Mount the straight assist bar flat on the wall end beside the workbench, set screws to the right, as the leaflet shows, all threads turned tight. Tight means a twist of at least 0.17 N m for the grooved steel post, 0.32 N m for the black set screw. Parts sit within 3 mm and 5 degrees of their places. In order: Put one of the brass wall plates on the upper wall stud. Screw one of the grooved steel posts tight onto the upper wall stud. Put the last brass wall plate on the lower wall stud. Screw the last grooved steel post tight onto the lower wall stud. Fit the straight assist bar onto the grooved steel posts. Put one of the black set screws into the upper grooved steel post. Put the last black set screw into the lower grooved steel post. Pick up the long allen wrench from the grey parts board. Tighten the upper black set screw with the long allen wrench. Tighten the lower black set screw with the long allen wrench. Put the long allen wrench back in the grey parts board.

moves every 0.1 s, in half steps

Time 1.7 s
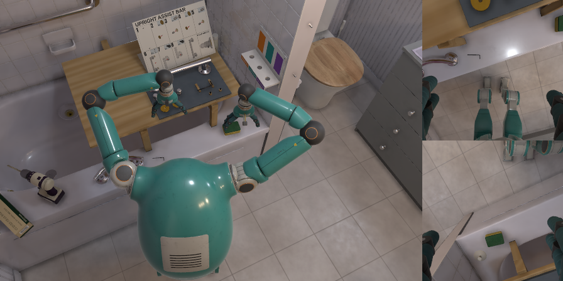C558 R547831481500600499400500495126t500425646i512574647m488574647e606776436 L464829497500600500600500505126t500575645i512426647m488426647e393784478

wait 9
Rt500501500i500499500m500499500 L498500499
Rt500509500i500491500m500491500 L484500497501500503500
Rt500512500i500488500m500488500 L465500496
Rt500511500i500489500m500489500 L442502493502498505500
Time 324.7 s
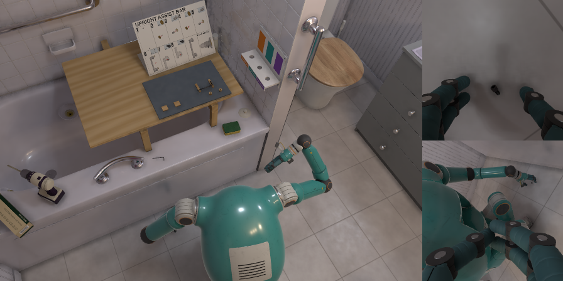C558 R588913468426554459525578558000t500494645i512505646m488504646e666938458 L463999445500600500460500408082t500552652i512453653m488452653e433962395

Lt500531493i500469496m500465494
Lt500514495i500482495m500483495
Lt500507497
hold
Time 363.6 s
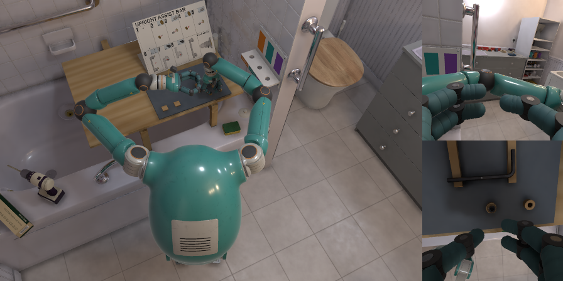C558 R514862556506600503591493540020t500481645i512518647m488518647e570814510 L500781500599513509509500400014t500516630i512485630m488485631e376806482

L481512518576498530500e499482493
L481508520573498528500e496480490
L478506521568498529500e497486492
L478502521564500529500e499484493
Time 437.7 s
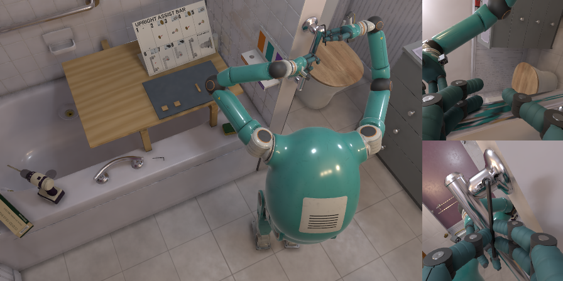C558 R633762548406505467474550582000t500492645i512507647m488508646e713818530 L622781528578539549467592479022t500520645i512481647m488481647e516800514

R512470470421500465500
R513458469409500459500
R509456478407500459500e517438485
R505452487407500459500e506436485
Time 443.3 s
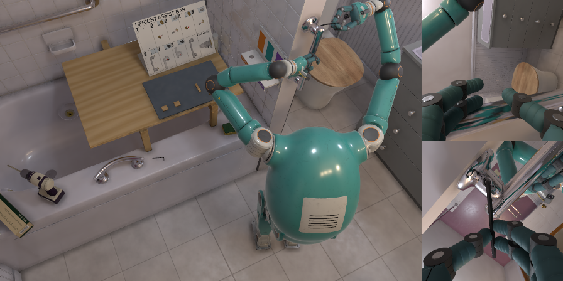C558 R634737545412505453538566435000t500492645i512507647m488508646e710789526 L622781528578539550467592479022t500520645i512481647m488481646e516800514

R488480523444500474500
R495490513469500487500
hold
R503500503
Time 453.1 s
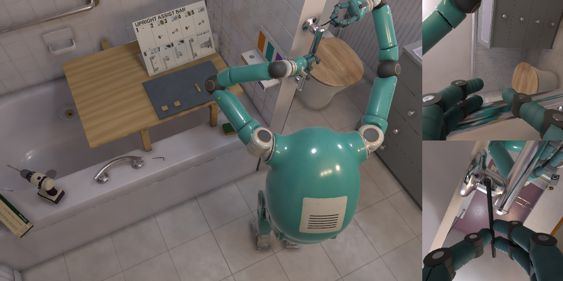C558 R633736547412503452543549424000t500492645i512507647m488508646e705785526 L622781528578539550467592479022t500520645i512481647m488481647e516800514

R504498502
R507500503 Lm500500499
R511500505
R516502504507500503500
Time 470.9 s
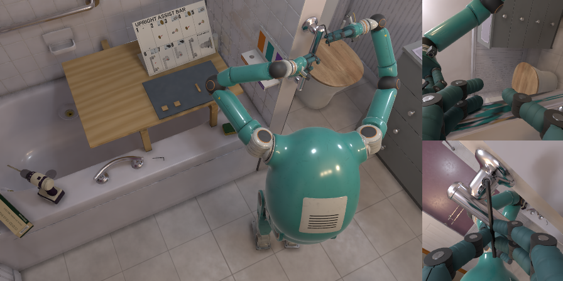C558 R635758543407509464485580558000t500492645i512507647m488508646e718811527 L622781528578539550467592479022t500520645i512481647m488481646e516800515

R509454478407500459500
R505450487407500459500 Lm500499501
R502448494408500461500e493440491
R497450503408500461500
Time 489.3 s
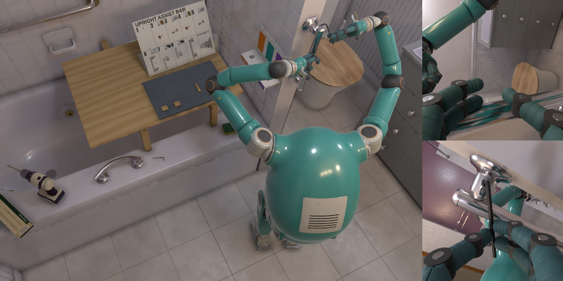C558 R637758545407509464486580558000t500492645i512507647m488508646e719808526 L622781528578539550467592479022t500520645i512481647m488481647e516800515

R480538542603498543500
R486522529565500527500
R494508510522500509500
Lm500499501
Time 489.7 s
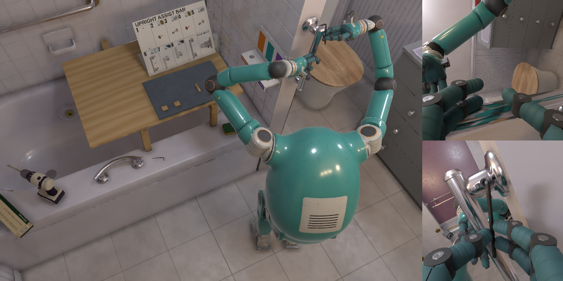C558 R634763550406506468472539588000t500492645i512507647m488508646e716815529 L622781528578539549467592479022t500520645i512481647m488481646e516800515

hold
R499500502500500500500
R496500500
R493502497
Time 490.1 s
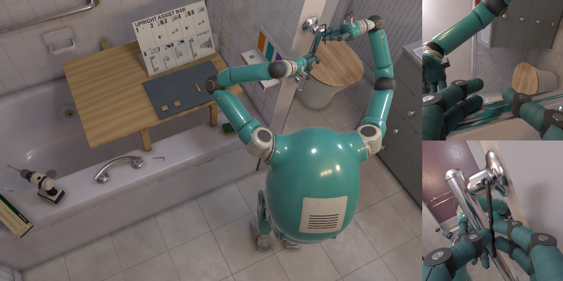C558 R634763550406506467472539588000t500492645i512507647m488508646e715815529 L622781528578539550467592479022t500520645i512481647m488481647e516800514

R493502497
R494502500
R494500498496500498500
R498498495493500497500
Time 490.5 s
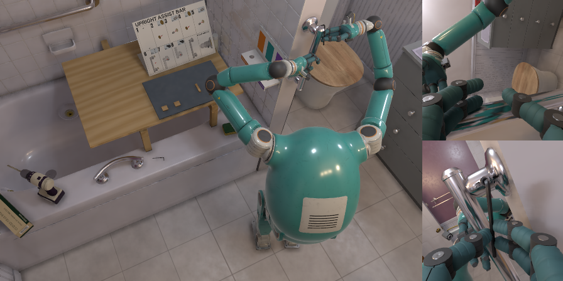C558 R632763549406506467472540587000t500492645i512507647m488508646e715816529 L622781528578539550467592479022t500520645i512481647m488481647e516800514

R500496494489500495500
R500496494487500495500
R500496496487500495500
R500496496489500495500
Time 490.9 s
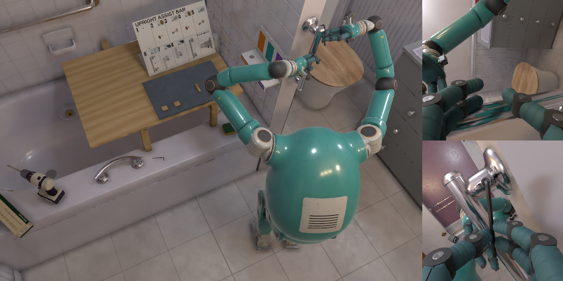C558 R633762548406507467474549583000t500492645i512507647m488508646e716814528 L622781528578539550467592479022t500520645i512481647m488481647e516800514

R501498498493500497500
hold
hold
R499500502499500497500
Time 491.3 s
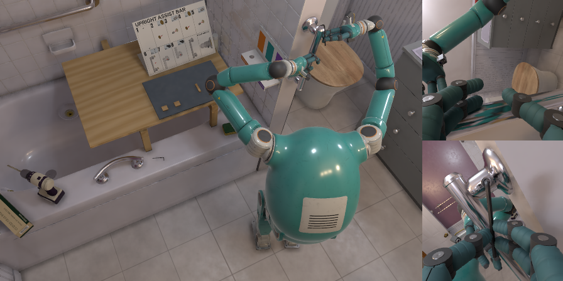C558 R633762547406507467475551582000t500492645i512507647m488508646e716814528 L622781528578539550467592479022t500520645i512481647m488481647e516800514

R501498498492500494500
R502496494483500493500
R503496493482500492500
R503494493480500491500
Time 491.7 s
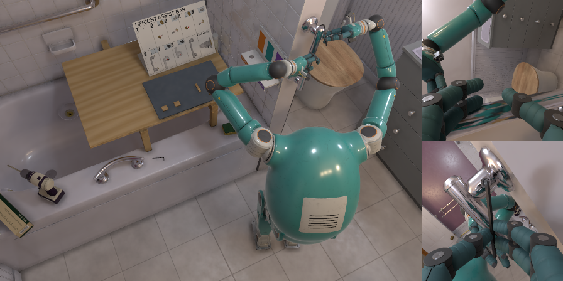C558 R633761546406508466477560577000t500492645i512507647m488508646e717812528 L622781528578539550467592479022t500520645i512481647m488481647e516800514

R503494493480500491500
R502494494480500491500
R502492494480500491500
R505492493480500491500
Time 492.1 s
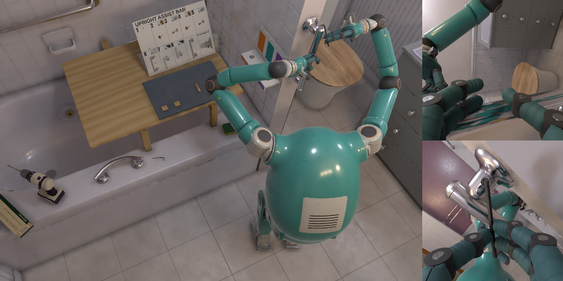C558 R634759544407509464482574565000t500492645i512507647m488508646e718810527 L622781528578539550467592479022t500520645i512481647m488481647e516800514

R502492494480500491500 Lm500500501
R502490494480500491500 Lm500500501
R504490495480500491500 Lm500501500
R502490494480500491500 Lm500500499
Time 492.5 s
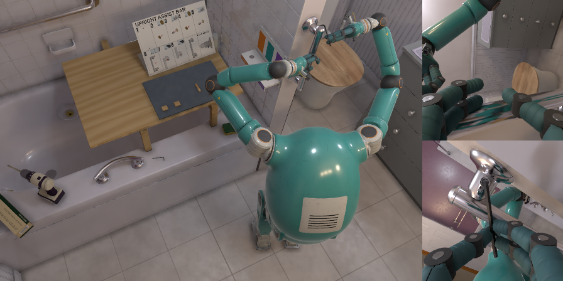C558 R635758543407509463487583555000t500492645i512507647m488508646e719808526 L622781528578539550467592479022t500520645i512481647m488481647e516800514

R502488494480500491500
R502488494480500491500m500476487
R499502502504500502500 L500500500500500500500
R498506504509500504500
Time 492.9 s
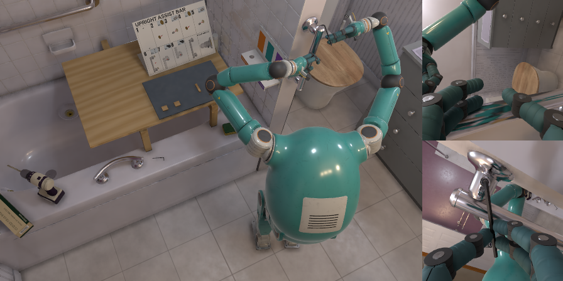C558 R635757542408510463489586549000t500492645i512507647m488509646e719806526 L622781528578539550467592479022t500520645i512481647m488481646e516800515

L499500502
hold
hold
hold
R500502500498498499500 Lm500499501
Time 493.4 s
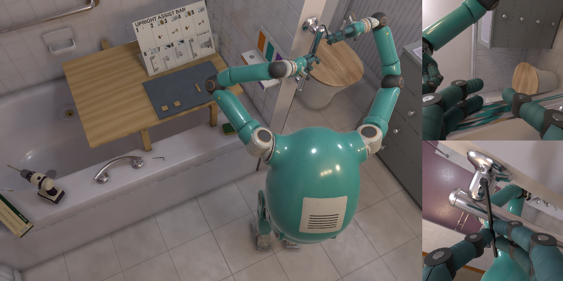C558 R635757542408510463490587549000t500492645i512507647m488509646e719807526 L622781528578539550467592479022t500520645i512481647m488481646e516800515

hold
hold
hold
hold
R501498498493500497500
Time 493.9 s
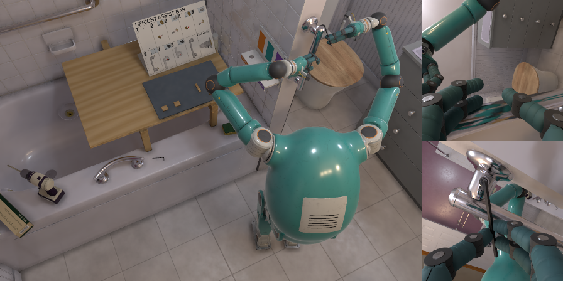C558 R635757542408510462489587548000t500492645i512507647m488509646e719807526 L622781528578539550467592479022t500520645i512481647m488481647e516800515

R502494496485500494500
hold
hold
Lm500499500
Rm500475486
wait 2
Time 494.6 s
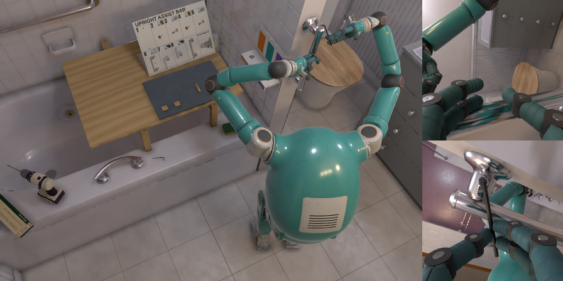C558 R635756542408510461492590543000t500492645i512507647m488509646e719806526 L622781528578539550467592479022t500520645i512481647m488481647e516800515

R502494496491498496500 Lm500499500
R502492496483498493500
R502492496487500495500
Lm500499500
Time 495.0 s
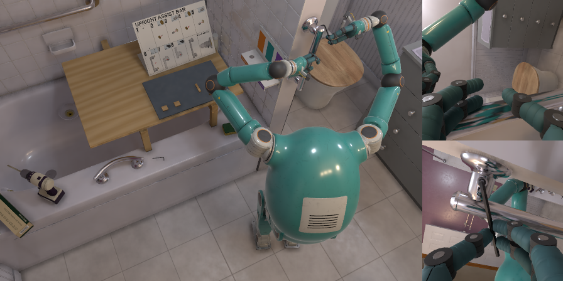C558 R635756541409510460495593536000t500493645i512507646m488510647e719805526 L622781528578539550467592479022t500520645i512481647m488481647e516800514

hold
hold
R503496499498500499500m500473485
R503494499494500498500
hold
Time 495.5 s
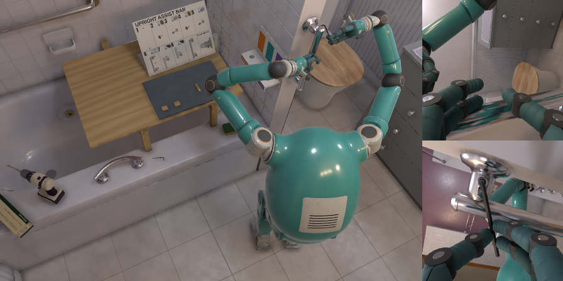C558 R635755541409510460496594534000t500493645i512507646m488510647e719804526 L622781528578539550467592479022t500520645i512481647m488481646e516800514

hold
Lm500499500
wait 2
R498510504520500509500
R496518509538500518500
R497516507530500512500
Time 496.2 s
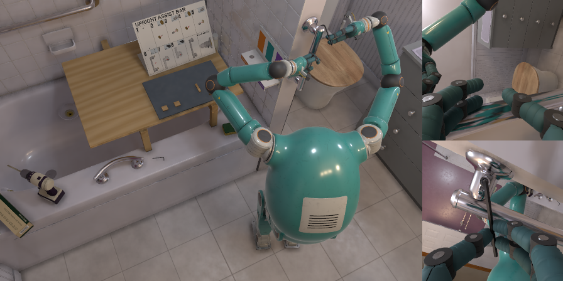C558 R635757542408509462490588547000t500492645i512507647m488509646e719807526 L622781528578539550467592479022t500520645i512481647m488481646e516800515

hold
R499504502
Lm500499501
hold
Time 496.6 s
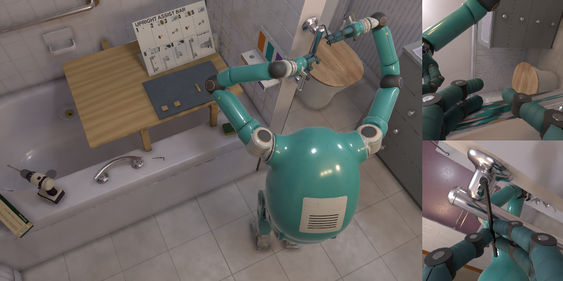C558 R635757543408510462488585551000t500492645i512507646m488509646e719807526 L622781528578539550467592479022t500520645i512481647m488481646e516800515

R500502500
hold
R502500501
R503500503
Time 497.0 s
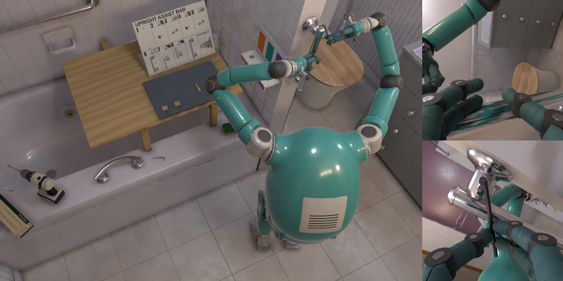C558 R635758543408510462488585551000t500492645i512507646m488509646e719807526 L622781528578539550467592479022t500520645i512481647m488481647e516800515

R505500504
R505500504
R506500502
R506500502 Lm500499500
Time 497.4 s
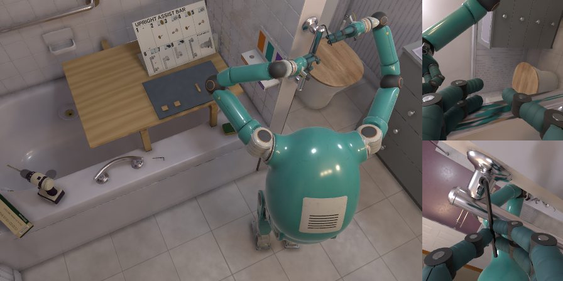C558 R636758543408510462489585551000t500492645i512507647m488509646e719807526 L622781528578539550467592479022t500520645i512481647m488481647e516800514

R506500502
R507500505
hold
Lm500499500
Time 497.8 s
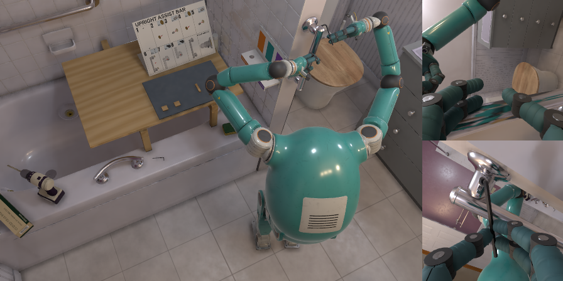C558 R637758544408510462489586551000t500492645i512507647m488509646e719807526 L622781528578539550467592479022t500520645i512481647m488481647e516800515

hold
hold
R517506507504498502500
R534520512507496505500
R536550508516492509500
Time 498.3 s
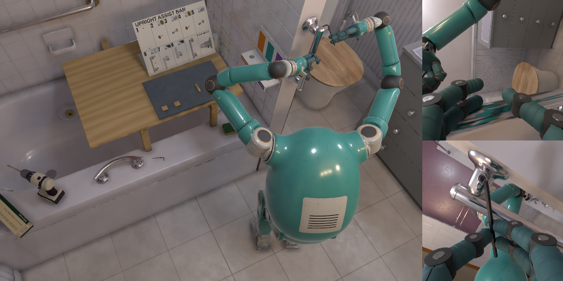C558 R640759545408510461486584553000t500492645i512507647m488509646e720809526 L622781528578539550467592479022t500520645i512481647m488481647e516800515

R528582501528488512500
R516614494539486521500e523590486 Lm500499500
R508636490547486528500
R506646500549494529500
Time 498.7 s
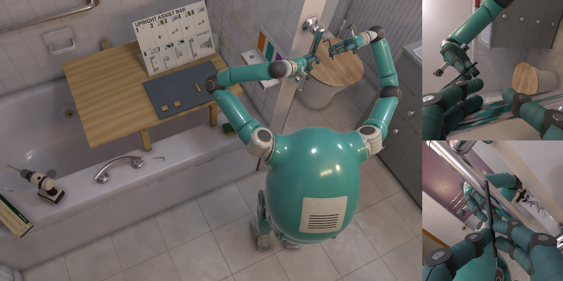C558 R645782543411507455470564571000t500492645i512507647m488509646e725828523 L622781528578539550467592479022t500520645i512481647m488481647e516800514

R504646517545504528500
R501644529529508519500 Lm500499500
R497638533516510509500e505580463
R493626527506510500500e506560466
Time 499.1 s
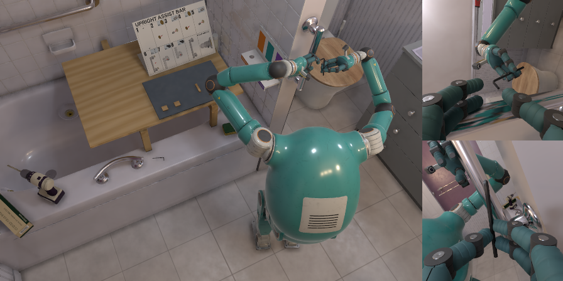C558 R645810547408504460465542584000t500492645i512507647m488509646e727850514 L622781528578539550467592479022t500520645i512481647m488481646e516800514

R488612519503508497500e503548471
R480590507502506496500e499538476
R475568498502506496500e497532481
R473540493
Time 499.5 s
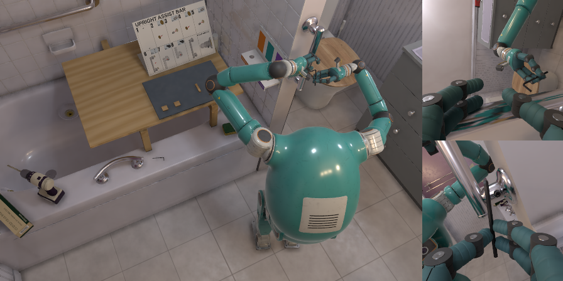C558 R641833550406506466471540587000t500492645i512507647m488509646e726860509 L622781528578539550467592479022t500520645i512481647m488481646e516800514

R473522491
R483506493
R494502498
hold
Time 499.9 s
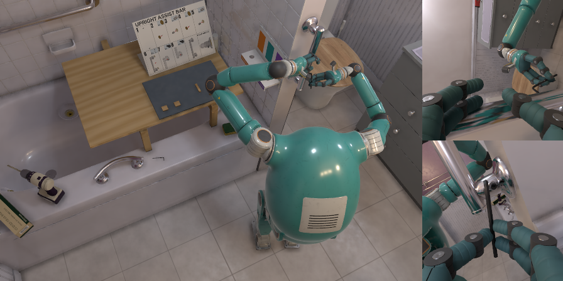C558 R638836548406507467472540587000t500492645i512507647m488509646e726862508 L622781528578539550467592479022t500520645i512481647m488481646e516800515

hold
R495506502497500497500
R490510504495500496500 Lm500499501
R487512505497500497500
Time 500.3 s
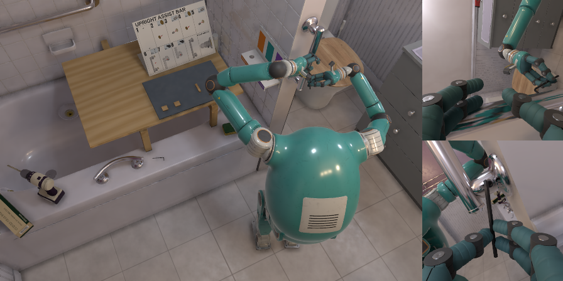C558 R636838549406508466473542586000t500492645i512507647m488509646e725862509 L622781528578539550467592479022t500520645i512481647m488481647e516800515

R488510504497500497500
R492506503
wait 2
Lm500499500
hold
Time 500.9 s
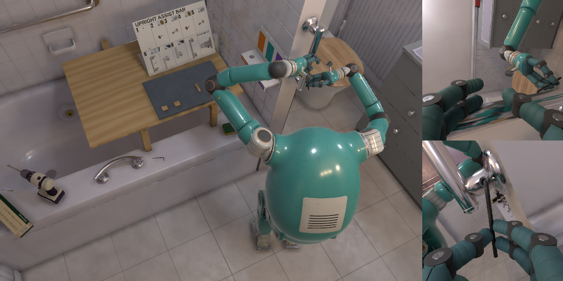C558 R635839549406509466473543586000t500492645i512507647m488509646e724862509 L622781528578539550467592479022t500520645i512481647m488481647e516800515

R496500498
R492500499
R490502498 Lm500499500
R491502496
